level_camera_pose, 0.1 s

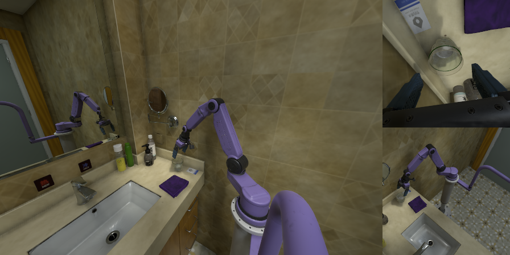R -86 467 814, -28 94 21, -61 0 -80, 94. Camera 620, 0 32 95, 100 0 0
R479617453472594521439500420094

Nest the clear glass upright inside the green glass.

R484613450472594521439500420094
